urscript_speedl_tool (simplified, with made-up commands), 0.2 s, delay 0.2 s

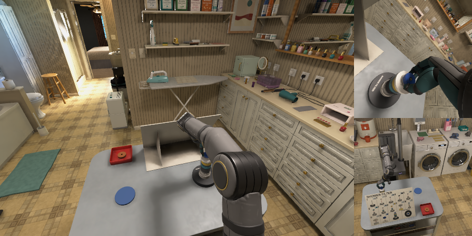R 141 517 542, -1 100 0, 99 1 13, 24, tips 11 20 104, 18 57 106, 3 56 105. Base. Camera 1537, 0 51 86, 100 0 0

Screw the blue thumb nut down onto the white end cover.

speedl(in_tool([-0.002, 0.005, 0.001, 0.01, -0.03, 0.07]), a=5)
rq_move(175)
set_thumb([-0.014, -0.056, 0.010])
set_index([0.000, 0.040, 0.010])
set_middle([0.000, 0.017, 0.005])
set_base([0.000, 0.000, 0.00])
